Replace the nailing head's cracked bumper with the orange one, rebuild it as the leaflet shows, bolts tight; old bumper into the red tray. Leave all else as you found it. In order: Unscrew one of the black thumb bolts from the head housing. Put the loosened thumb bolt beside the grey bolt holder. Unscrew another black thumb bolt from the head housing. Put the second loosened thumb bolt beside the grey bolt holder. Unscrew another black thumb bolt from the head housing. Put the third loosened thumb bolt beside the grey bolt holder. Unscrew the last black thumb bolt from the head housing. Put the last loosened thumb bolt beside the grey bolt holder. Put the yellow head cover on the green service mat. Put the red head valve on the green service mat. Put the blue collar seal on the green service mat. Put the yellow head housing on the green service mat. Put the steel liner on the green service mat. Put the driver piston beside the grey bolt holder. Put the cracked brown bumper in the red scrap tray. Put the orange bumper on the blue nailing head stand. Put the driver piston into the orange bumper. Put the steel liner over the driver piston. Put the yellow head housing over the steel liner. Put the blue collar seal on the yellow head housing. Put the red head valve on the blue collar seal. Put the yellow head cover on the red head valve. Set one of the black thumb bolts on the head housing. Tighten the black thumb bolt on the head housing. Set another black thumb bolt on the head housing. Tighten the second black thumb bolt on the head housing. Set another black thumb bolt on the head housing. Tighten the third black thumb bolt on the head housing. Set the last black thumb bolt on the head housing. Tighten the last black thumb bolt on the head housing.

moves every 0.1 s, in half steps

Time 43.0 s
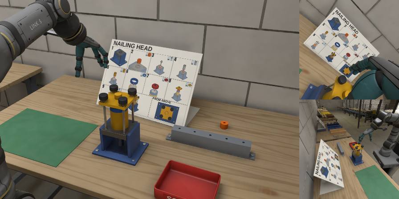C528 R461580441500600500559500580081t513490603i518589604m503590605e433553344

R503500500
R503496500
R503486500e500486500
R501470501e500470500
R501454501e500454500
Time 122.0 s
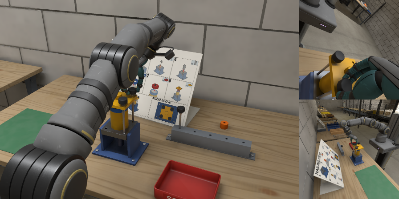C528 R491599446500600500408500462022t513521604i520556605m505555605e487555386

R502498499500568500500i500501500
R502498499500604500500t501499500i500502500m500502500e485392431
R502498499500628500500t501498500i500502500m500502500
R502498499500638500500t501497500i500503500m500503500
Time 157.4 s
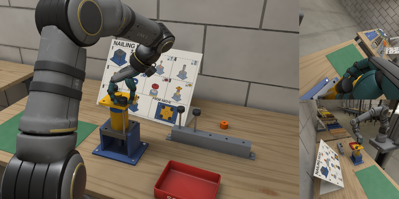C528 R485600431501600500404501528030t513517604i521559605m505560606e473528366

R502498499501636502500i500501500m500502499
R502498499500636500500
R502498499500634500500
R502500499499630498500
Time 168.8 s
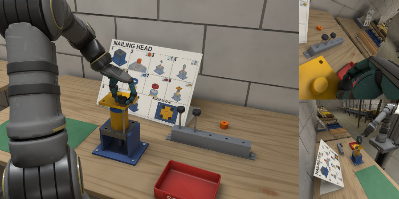C528 R485600431499600500599501490021t513523604i519556605m505556605e459524360

R503498501500356500500t500516495i500493498
R502498499500358500500
R502498499501368502500
R502498499501382502500
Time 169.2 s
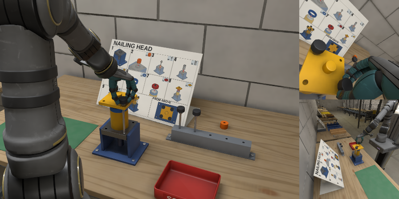C528 R485600431500600499575501566021t513523604i520556605m505556605e465518343

R500500500501396502500
R501498502503410501500
R503498501503422501500
R503498501500430500500
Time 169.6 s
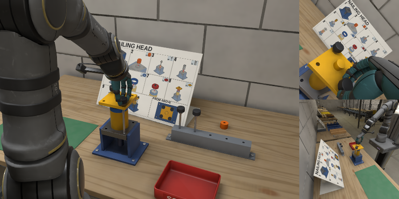C528 R485600431500600500530500595021t513523604i520557605m505557605e468517336

R503500501500432500500
R503500501500428500500
R501498502501424502500
R501498502501420502500
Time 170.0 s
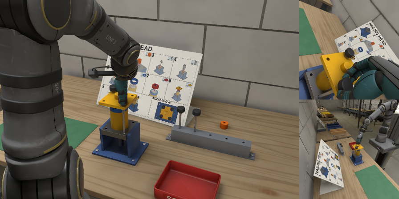C528 R485600430500600499494501600021t513523604i520557605m506557605e468517338

R501498502501408502500
R501498502500386500500
R499498503502368499500
R499498503503358501500
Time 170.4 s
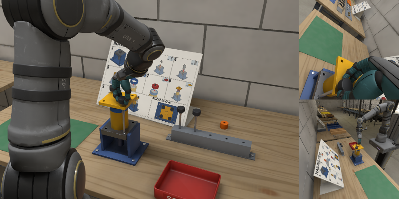C528 R485599431501600500429501570021t513523604i520556605m505556605e470520351

R501498502501356502500
R501498502499356503500e523564608
R500498500498356501500
R500500500500356500500
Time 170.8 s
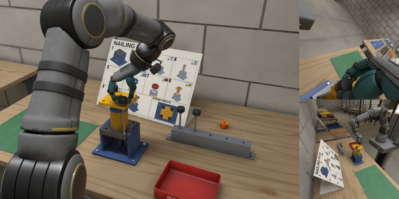C528 R485599431500600500400500503021t514523604i520556605m506556605e474530369

R500498500500366500500
R500498500499384498500
R500498500499416498500
R500498500499454498500
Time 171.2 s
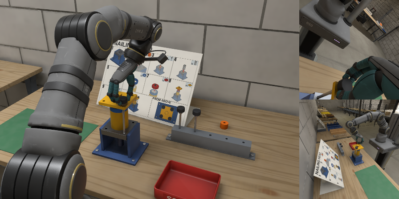C528 R485599431499600500425500434021t514523604i520556605m506556605e475539379

hold
hold
Rt499516495
hold
R502498499500506500500t499508498i499497499m500496499
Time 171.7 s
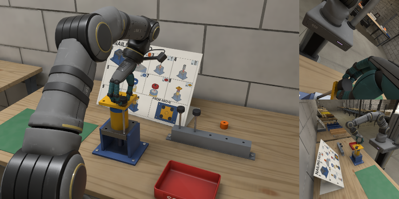C528 R485599431500600500428500431021t514523604i520556605m506556605e475540380

R502498499500518500500t501500500i500499500m500499500
R502498499500548500500t500499500i500501500m500501500e499482484
R500500500500586500500t500499500i500502500m500502500
R500500500500616500500t500499500i500503500m500502500
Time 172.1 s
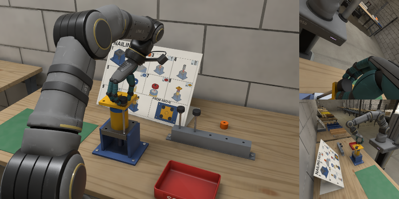C528 R485599431500600500413500450024t513520604i521557605m506557605e475537377

R502498499500632500500t501498500i500503500m500503500
R502496499500636500500t501498500i500502500
R502498499500638500500
R502498499501636502500t500499500
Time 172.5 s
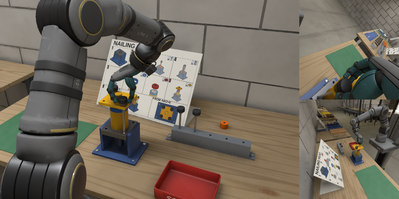C528 R485599431500600500404501527029t514518604i520560605m506560605e473527364

R503498498500636500500
R502498499500634500500t499499500m500501500
R501500497499634498500i500501500
R502500499502622499500
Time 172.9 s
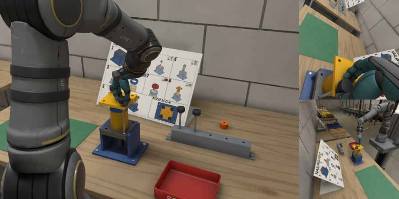C528 R485600431500600498454501589030t513518604i520560605m506561605e469519346

R502498499502602499500
R501498502503582498500
R499498503502570499500
R500498504502568499500
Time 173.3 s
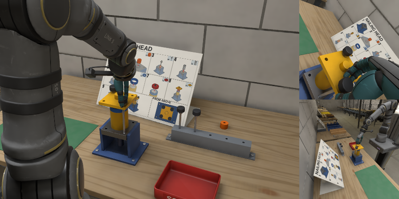C528 R485600430500600499507501600031t513517604i520561605m506561605e468517337

R499498503500568500500
R502498503500570500500
R504498502502572499500
R504498502502584499500
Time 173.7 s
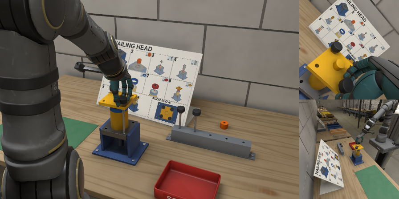C528 R485600430499600499546501589031t513517604i520561605m506561605e467517337

R504498502501604497500
R504498502501624497500
R504498502501634497500
R501498502502638499500e463532599
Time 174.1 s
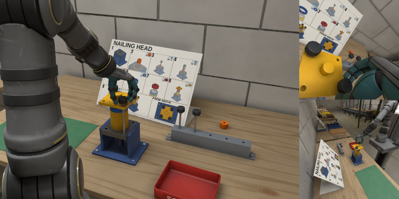C528 R485599431500600500591500541031t513517604i520561605m506561605e464519347

R500500500500638500500
R500500500500638500500
R500502500497638499500
R502502499498628501500
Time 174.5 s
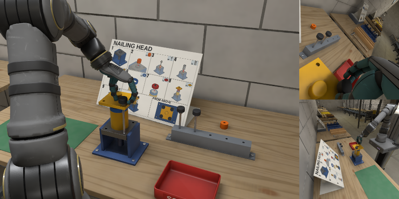C528 R485599431500600501592500460031t513517604i520561605m506561605e459527364

R500502500498610501500
R500500500498578501500
R502500499498542501500
R502500499500516500500
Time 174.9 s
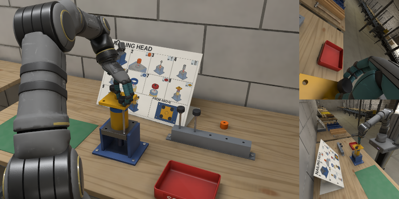C528 R485599431500600500559500419031t513517604i520561605m506561605e459535375

hold
hold
hold
Rt500505500i500496500m500495500
R502498499500496500500
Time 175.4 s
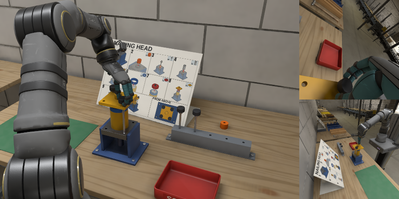C528 R485599431500600500558500418030t513518604i520560605m506560605e459535375

R502498499500492500500t500505500i500496500m500495500
R502500499500484500500t500502500i500496500m500495500
R503500501500462500500t500499500i500496500m500500499
R503500501500436500500t500503499i499499500m500498499
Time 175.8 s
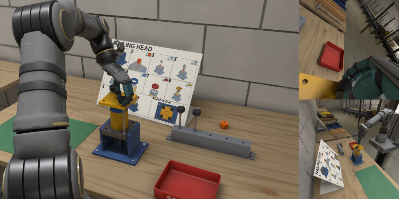C528 R485599431500600500565500424023t513520605i521556605m506556606e459533373

R503498501500404500500t500510497i499498499m500496498
R502498499500380500500t501516496i499495499m499492498
R502498499500364500500t500512497i499496499m500494498
R502498499500358500500i499496499m500494498
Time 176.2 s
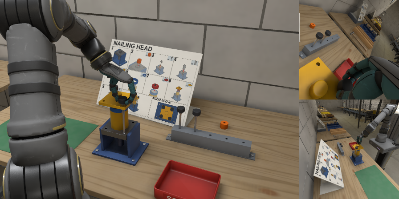C528 R485599431500600500598500479021t514522604i520556605m505556605e459524360

R502498499500356500500t499513497i499495499m500494498
R502498499500358500500t499515496m500493498
R502498499500370500500t499516495i500494498
R502498499500382500500m500492497
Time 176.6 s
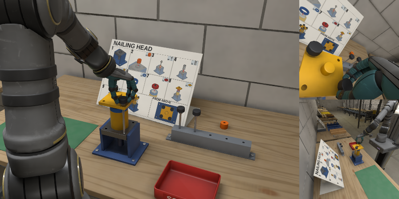C528 R485599431500600500581500559021t514523604i520556605m505556605e465518343

R502500499501396502500
R503500501501410502500
R503498501501422502500
R503498501500430500500
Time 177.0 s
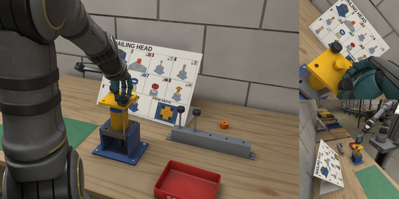C528 R485599431500600500535500594020t513524604i521556605m506557605e468517336

R503498501500430500500t500511497i499495499m500492497
R503500501500428500500t500509498i499496499m500493498
R503498501500424500500t500510498i499495499
R501498502501420502500t499512497m499492498
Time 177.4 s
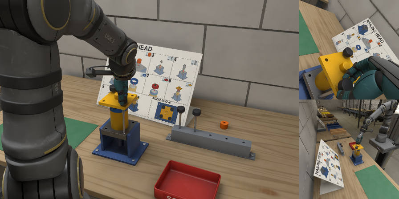C528 R485599431500600499494501600021t513523604i520556605m506557605e468517338

R501498502501406502500t500515496i499493498m499491497
R501498502501386502500
R502498503501368502500
R501498502501358502500
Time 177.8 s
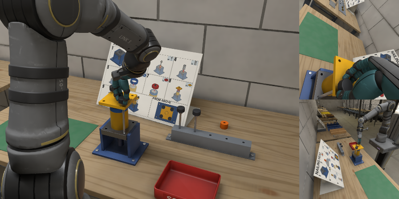C528 R485599431501600500437501578020t514523604i520555605m505556605e469520350

R501500502501356502500
R501500502498354501500
R501500502498354501500t498516495m500493497e520570600
R500500500498354501500
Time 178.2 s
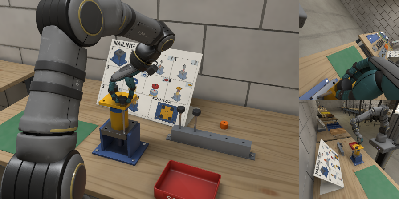C528 R485599431500600501400500502020t515522605i520555605m505555605e473530369

R500500500498366501500
R500500500498384501500
R500498500497418499500t497515495
R500498500499454498500
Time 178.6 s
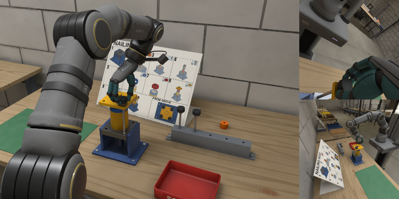C528 R485599431499600501423500437020t515523604i520556605m505556605e474539379

hold
R500498500499494498500
hold
hold
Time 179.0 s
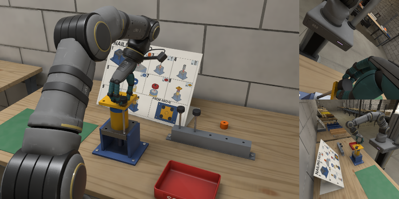C528 R485599431500600500428500430020t514523604i520556605m505556605e474540380

hold
R500498500500514500500t498508498i499497499m500496499
R500498500500532500500t500501500i500500501m500499500
R500498500500570500500t500499500i500501500m500501500
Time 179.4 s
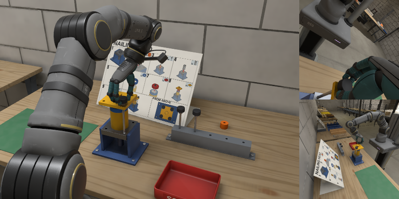C528 R485599431499600501421500438022t514521605i521557605m505556606e474539379

R500500500499602498500t500498500i500501500m500502500
R502500499497626499500t500498500i500502500m500502500
R502498499498634501500t500498500i500503500m500503500
R502498499500638500500t501498500m500503500
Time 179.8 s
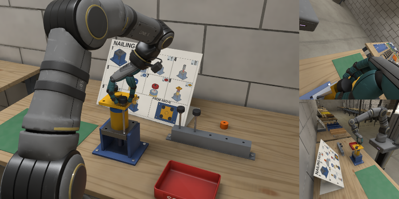C528 R485599431500600500400500507028t514519605i521559605m505559606e475531370

R502498499500638500500i500501500
R501498497500636500500t500499500
R502498499501636502500t499499500i500501500
R502498499502634499500
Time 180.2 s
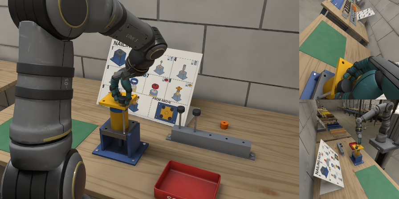C528 R485599431500600499437500578030t514518605i521560605m505561606e470521353

R503500498499630498500
R502498499501610497500t499500500
R501498502502590499500i499500500
R501498502502574499500
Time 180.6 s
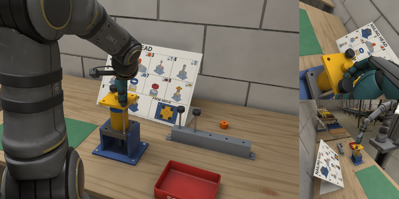C528 R485599430500600499497501600031t513518605i520561605m505561606e468517339

R501498502502570499500
R499498503502568499500
R499498503502570499500
R502498503502570499500
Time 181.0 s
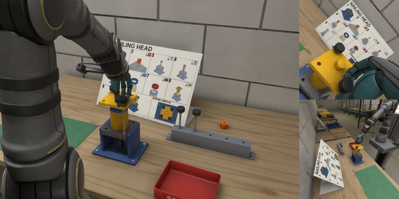C528 R485599430500600499537501593031t513518605i520561605m505561606e468517336

R504498502500574500500
R504498502500594500500
R504498502502616499500
R502498503501632497500
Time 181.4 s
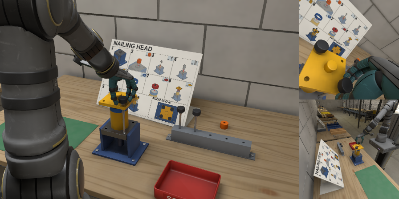C528 R485599431499600500581501558031t513518605i520561605m505561606e466517341

R504498502501636497500e467528594
R501500502499638498500
R500500500499638498500
R499502498499638498500
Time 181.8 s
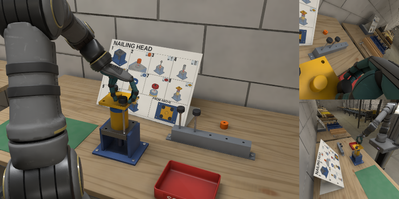C528 R485599431500600500598500480031t513518605i520561605m505561606e460523358

R500502500500634500500
R500502500498618501500
R502500499498596501500
R502500499498560501500
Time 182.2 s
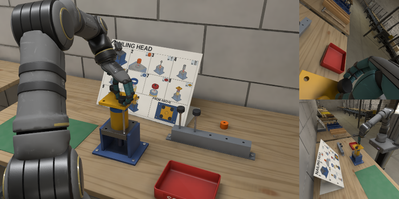C528 R485599431500600500563500423031t513518605i520561605m505561606e459533373

hold
hold
hold
hold
Rt500505500i500495500m500494500
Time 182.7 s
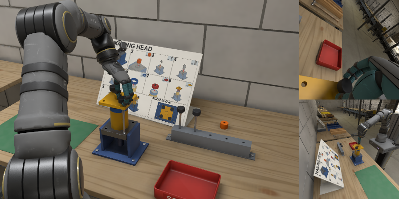C528 R485599431500600500558500418030t513518605i520561605m505561606e460535375

R502500499500498500500
R502500499500492500500t500505500i500495500m500494500
R502500499500484500500t500500499m500499500
R500500500500462500500t500506498i500498499m500497498
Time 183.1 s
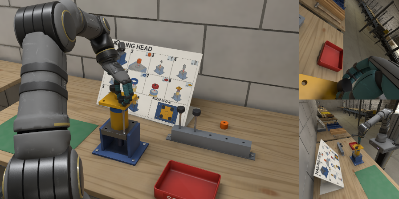C528 R485599431500600500563500422024t513520604i520557606m505556606e459534374

R501500502501436502500t501513497i500495499m500494498
R501498502501404502500t501517496i499493498m500492497
R502498499501378502500
R502498499500364500500i499492498m500491497
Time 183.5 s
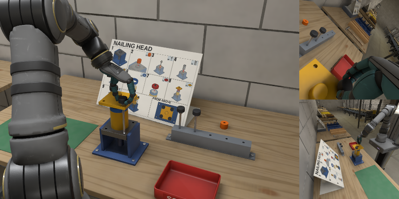C528 R485599431499600500595501469021t513523604i520556605m505556605e459527365

R502498499502358499500
R503498501500358500500
R502498499500358500500
R500498500500368500500
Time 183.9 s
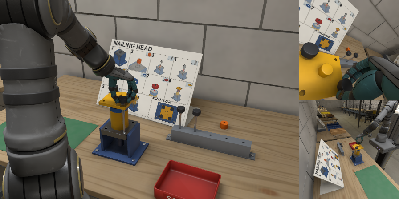C528 R485599431500600499586500551020t514522604i520556605m505555605e464519346

R500500500501380502500
R500500500501396502500
R500500500501410502500
R501500502501424502500
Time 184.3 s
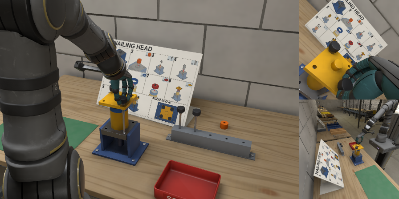C528 R485599431500600499540501592020t514523604i520556605m505556606e467517337

R503500501501430502500
R503500501500432500500
R503500501500428500500
R501500502500424500500
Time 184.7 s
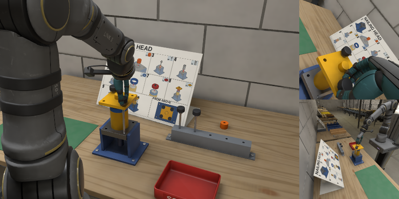C528 R485599431501600499499501600020t514523604i520556605m505556606e468517337

R501498502501422502500t499515496
R501498502501408502500
R501498502499388503500
R499498503499368503500
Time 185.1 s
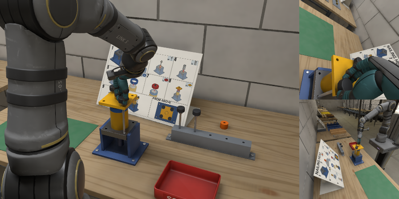C528 R485599431502600499445501583020t513523604i520556605m505556606e469519345

R501498502499358503500
R501500502500356504500
R501500502499356503500e524564610
R500500500499356503500
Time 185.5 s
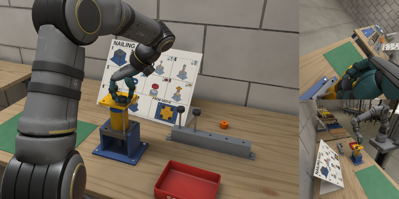C528 R485599431501600501401501513020t513522605i520556605m505555606e473527364

R500500500498356501500
R500500500498366501500
R500500500498384501500
R500498500498416501500
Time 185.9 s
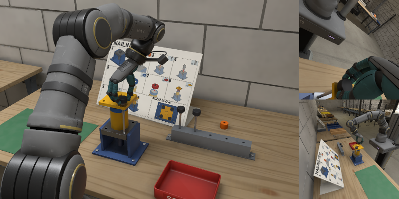C528 R485599431500600501419501441020t513522605i520556605m505555606e475537377

hold
R500500500497482499500
hold
hold
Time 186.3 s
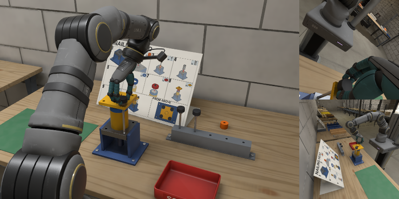C528 R485599431500600500428500431020t513522605i520556605m505555606e475540379

hold
R500498500500514500500t500508498i499496499m500496498
R500500500500532500500t500501500i500499500m500499500
R500500500500568500500t500499500i500501500m500501500e498472475
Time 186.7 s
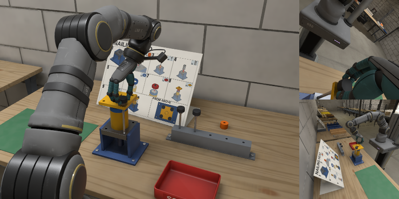C528 R485599431500600500421500439022t513521605i520556605m505556606e475539379

R502500499500602500500t500499500i500502500m500502500
R502498499500626500500t500498500i500503500m500502500
R502498499501636502500t501498500i500503500m500503500
R502496499501636502500t501496500i500503500m500504500
